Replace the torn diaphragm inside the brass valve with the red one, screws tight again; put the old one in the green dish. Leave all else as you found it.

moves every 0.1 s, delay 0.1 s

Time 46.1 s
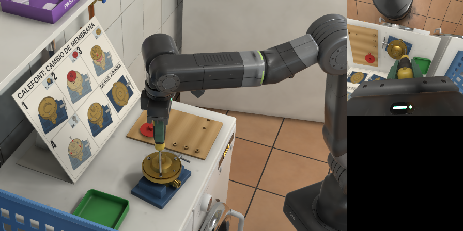C541 R493730500500600500511500401032e585664501

R501501499499444500500
R501501499499444500500
R501501499499444500500
R501501499499444500500
R501501499499444500500
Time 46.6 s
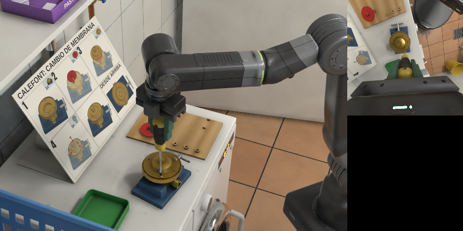C541 R493730501500600501592500460032e585664501

R501501499499444500500
R501501500499444500500
R501501500499444500500
R501501500499444499500
R501501499500444499500
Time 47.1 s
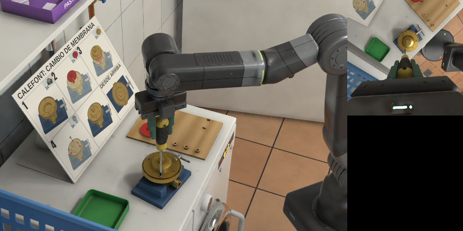C541 R493730501500600500580500560032e585664501

R501501499500444500500
R502501500499444500500
R501501500499448499500
R501501500500467499500
R501501499500488500500
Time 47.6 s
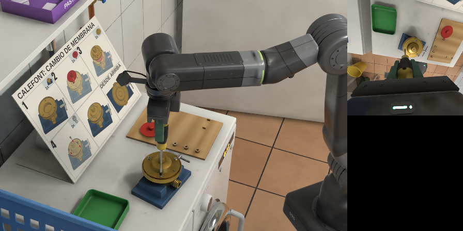C541 R493730501500600501502499600032e585664501

hold
hold
R501498500
R500495500500504499500
R501494500500525500500
R502497500500547500500
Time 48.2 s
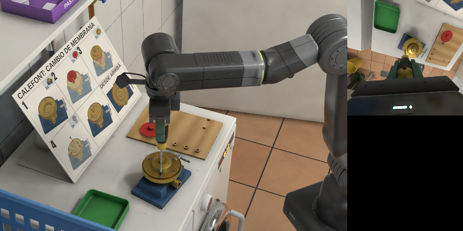C541 R493729501500600501508499600032e585664501

R502498500500557500500
R501499500500559500500
R502499500500559500500
R502499500500559500500
R502499500500559500500
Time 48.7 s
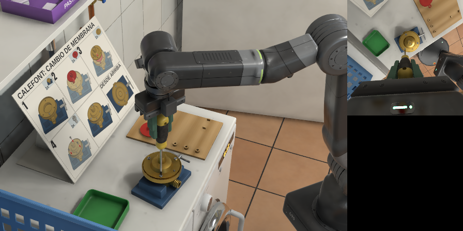C541 R493729501501600500591499540031e585664501

R501499499500559500500
R501499499501559500500
R501499499501559500500
R502499500500559500500
R502499500500560501500
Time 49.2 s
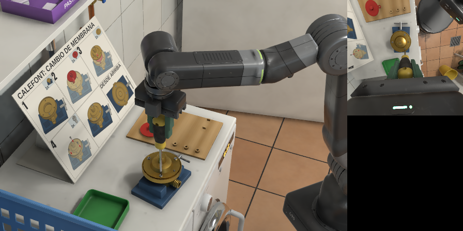C541 R493729500501600500576500436031e585664501

R501499500500560500500
R501499499500559500500
R500500499500559500500
R500499499500559501500
R501499500500559500500
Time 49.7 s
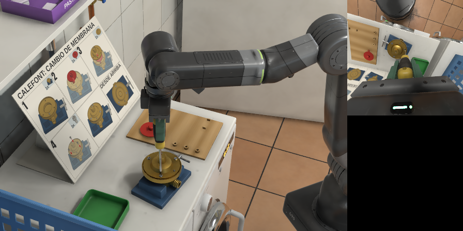C541 R493729500500600500475500403031e586664501

R501499500500559500500
R501499500500560500500
R501499500500560501500
R501499501500559501500
R501499501500555500500
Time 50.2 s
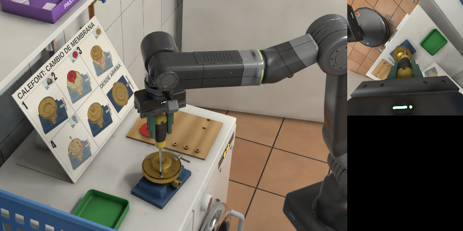C541 R493729500500600500402500481031e586664501

R501503500500534500500
R501506500500508500500
R501504500500477500500
R501501500500453500500
R501501500500442500500
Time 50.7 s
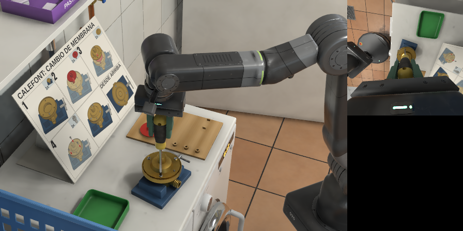C541 R493730500500600500400500497031e585664501

R501501500500440500500
R501501500500440500500
R501501499500440500500
R501501499500440500500
R501501500499439500500
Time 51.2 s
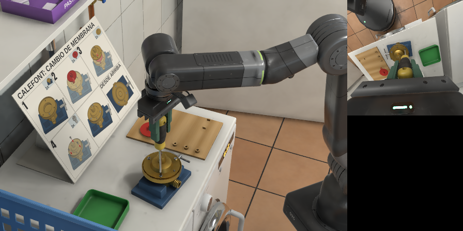C541 R493730500500600500468500405031e585664501

R501501500499439500500
R501501499499440500500
R501501499500440500500
R501501499499440500500
R501501500499440500500
